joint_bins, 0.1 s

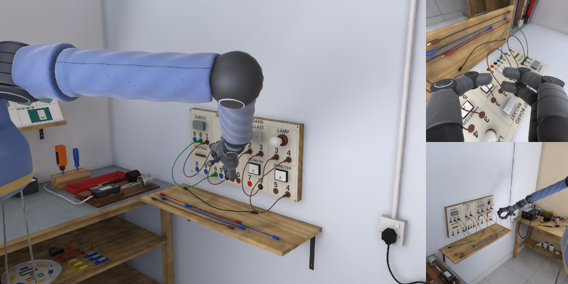R joints 64 93 -93 111 -4 5 55, 713 -576 1096, 77 39 -51, 26 54 80, 17, tips 0 -20 158, 15 19 160, -15 19 160. Torso joints 887. Base. Camera -832 -1059 1577, 92 31 -24, 32 -95 -1

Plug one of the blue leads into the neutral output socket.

127 122 130 129 122 123 119 28 128 128 128 128 128 128 128 128 128 128 128 128 128
